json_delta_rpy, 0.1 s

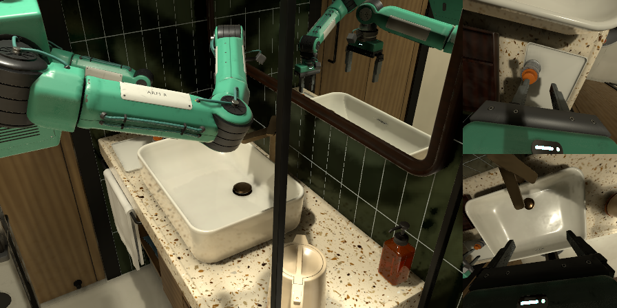R 607 45 1178, 0 0 -100, 0 -100 0, 110. L 446 478 932, 0 1 -100, -99 -12 -1, 44. Base. Camera 138 -1040 1746, 33 78 -52, 91 -41 -3

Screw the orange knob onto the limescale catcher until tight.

{"left": {"position": {"x": 3.5, "y": 0.8, "z": -0.1}, "rotation": {"roll": 0.0, "pitch": -0.2, "yaw": 11.6}}}
